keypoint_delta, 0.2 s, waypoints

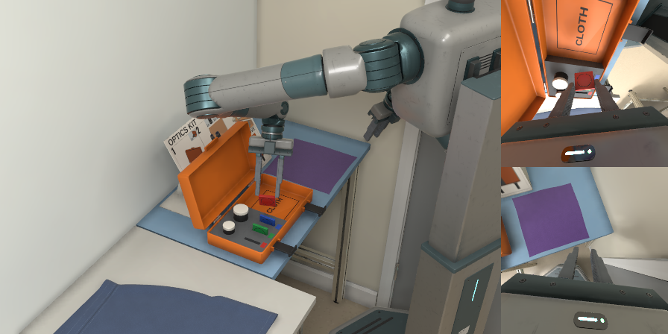R 410 1194 1872, -24 91 35, 83 0 56, 30. L 53 1213 1579, -7 90 -44, 99 0 -17, 49. Base. Camera 1337, 0 58 82, 100 0 0

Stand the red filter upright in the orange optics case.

R500500500 L492506450460480465484480481 B500500500
